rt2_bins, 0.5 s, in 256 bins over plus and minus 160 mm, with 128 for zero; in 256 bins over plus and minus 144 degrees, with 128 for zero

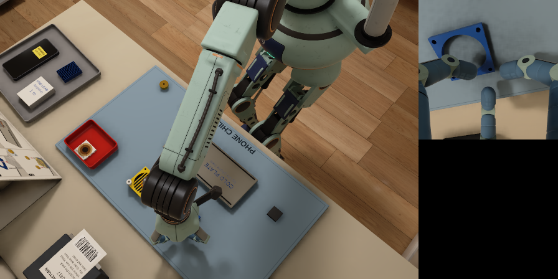R 551 377 32, 0 0 -100, 49 87 0, 28, tips 0 -22 133, 19 11 133, -19 11 133. Base. Camera 602 598 888, -23 -40 -89, -86 51 -1

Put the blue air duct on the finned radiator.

0 128 128 112 128 128 128 205 128 128 128 128 128 128 128 128 128 128 128 128
